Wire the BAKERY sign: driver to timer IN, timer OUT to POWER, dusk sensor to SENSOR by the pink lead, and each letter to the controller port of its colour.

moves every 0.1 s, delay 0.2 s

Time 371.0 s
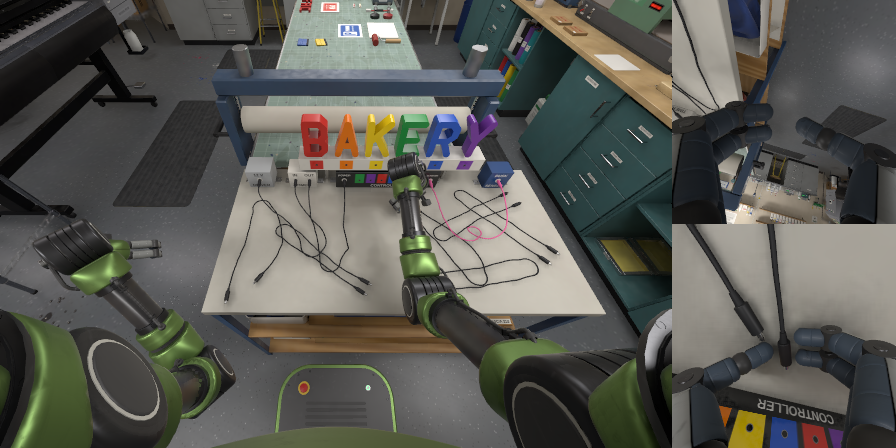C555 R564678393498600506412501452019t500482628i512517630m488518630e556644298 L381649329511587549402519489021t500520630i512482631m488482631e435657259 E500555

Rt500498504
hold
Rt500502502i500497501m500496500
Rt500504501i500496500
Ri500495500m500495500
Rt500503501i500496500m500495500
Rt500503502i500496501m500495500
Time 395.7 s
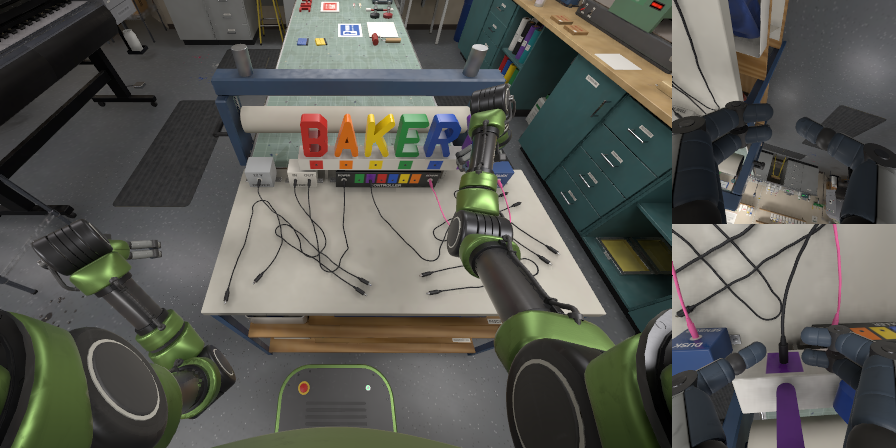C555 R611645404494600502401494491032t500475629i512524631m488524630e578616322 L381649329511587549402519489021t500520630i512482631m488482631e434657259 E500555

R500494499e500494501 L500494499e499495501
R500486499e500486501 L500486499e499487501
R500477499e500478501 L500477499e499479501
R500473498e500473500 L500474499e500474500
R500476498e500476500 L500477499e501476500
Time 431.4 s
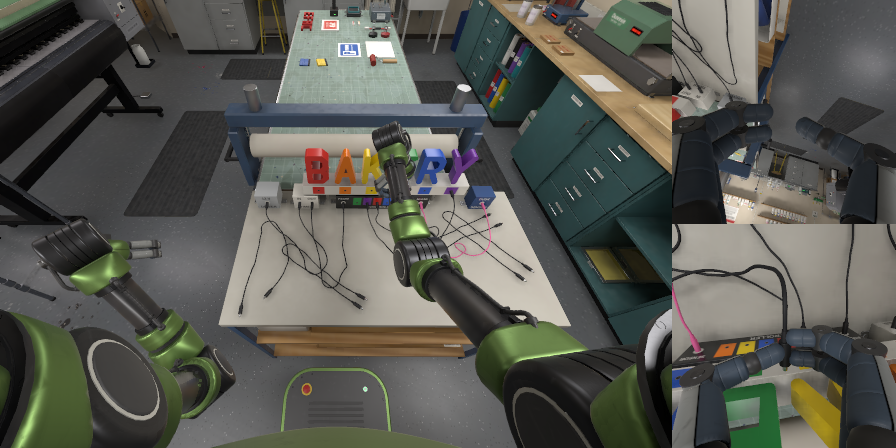C555 R548669397486599498401486495002t500492625i512510630m488511630e550629313 L381649329511587549402519489021t500520630i512482631m488482631e435657258 E500555

hold
B500503500
B500511500
R500499499 B500523500
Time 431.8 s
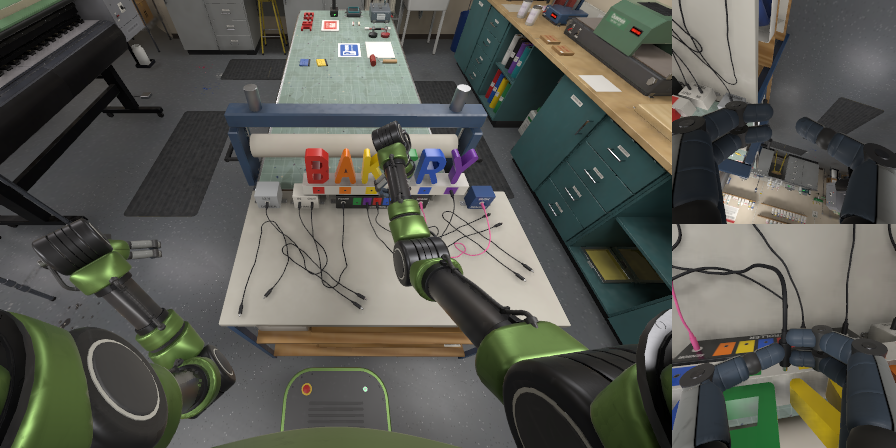C555 R548669398486599498401486494002t500492625i512510630m488511630e550629314 L381649329511587549402519489021t500520630i512482631m488482631e435657259 E500555

R497499499 B500535501
B499545501
B499554501
B499560501
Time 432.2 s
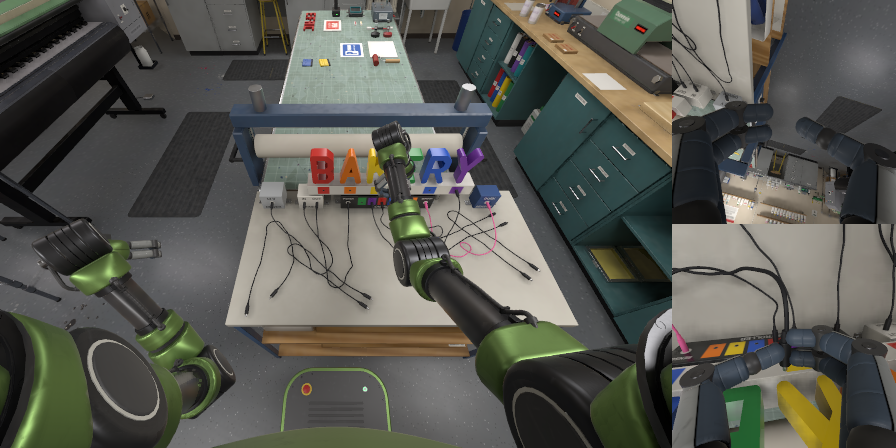C555 R547669398485599498401485494002t500492625i512510630m488511630e548629314 L380648329511587549402518489021t500520630i512482631m488482631e432657259 E500555

B499562501
B499562501
B500559500
B500555500
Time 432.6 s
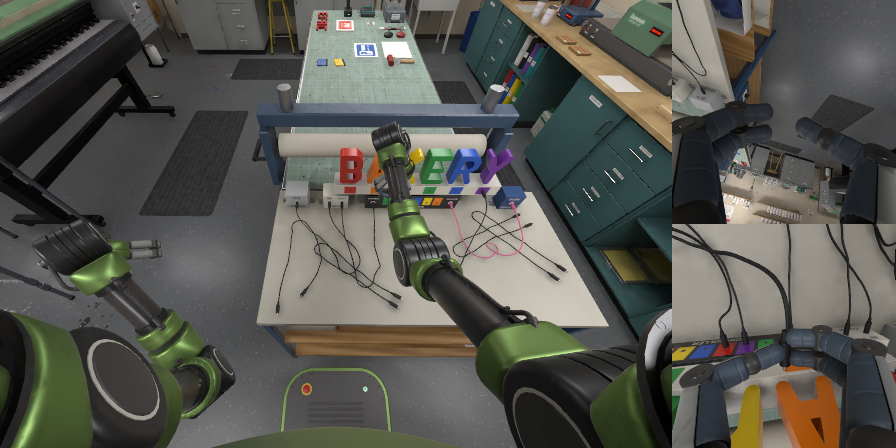C555 R548669398486599498401486494002t500492625i512510630m488511630e550629314 L381649329511587549402519489021t500520630i512482631m488482631e435657259 E500555

B500548501
B499539501
B499528501
B500516500
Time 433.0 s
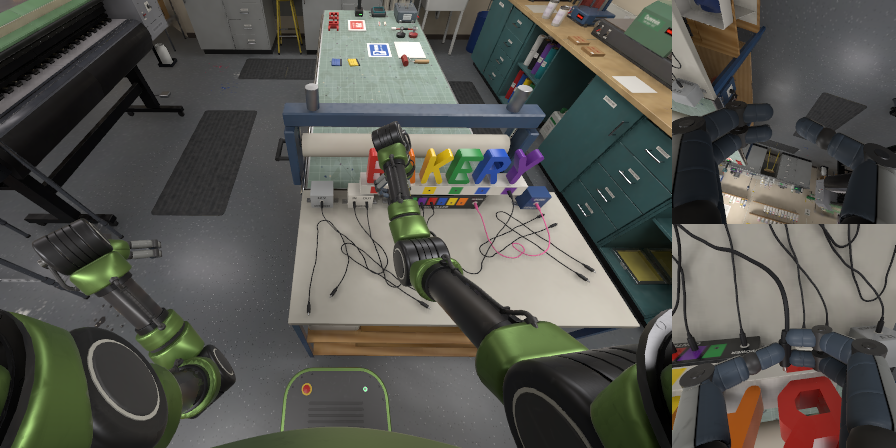C555 R549669398486599498401486494002t500492625i512510630m488511630e551629314 L382649329511587549402519489021t500520630i512482631m488482631e436657259 E500555

hold
hold
hold
hold
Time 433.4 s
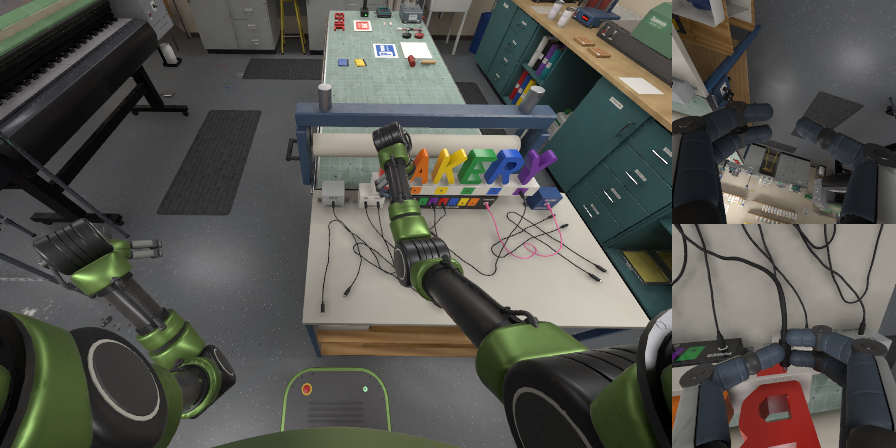C555 R549669398486599498401486494002t500492625i512510630m488511630e552629314 L383649329511587549402519489021t500520630i512482631m488482631e437657259 E500555

hold
hold
hold
hold
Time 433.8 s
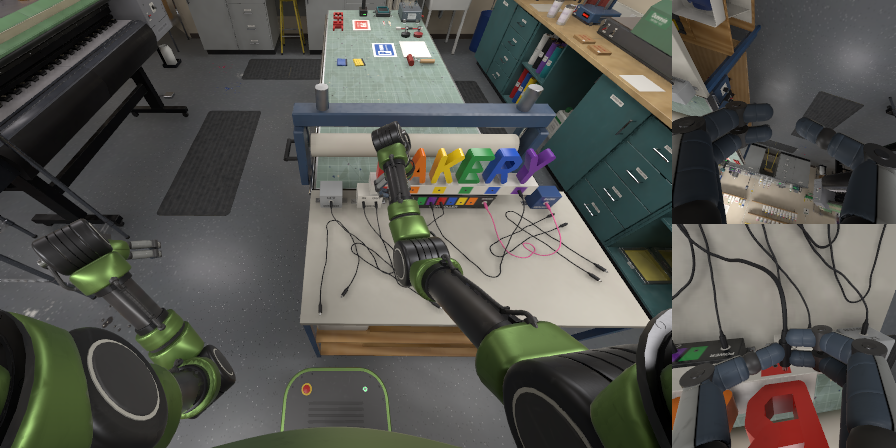C555 R548669398486599498401486494002t500492625i512510630m488511630e549629314 L381649329511587549402519489021t500520630i512482631m488482631e434657259 E500555

hold
hold
R501504499e500503501 L501504499e500504501
R500511499e500511501 L500512499e500512501
